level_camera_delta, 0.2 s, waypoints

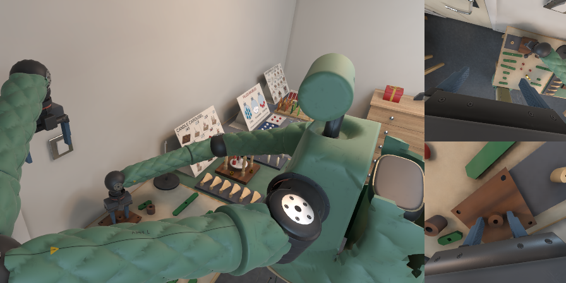R -356 1012 1007, 0 100 0, -79 0 -61, 50. L -435 477 728, 0 100 0, 52 0 86, 110. Base. Camera 1051, 3 50 86, 100 -6 0

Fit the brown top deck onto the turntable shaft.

R500500500500500500460 L500500500500500500500
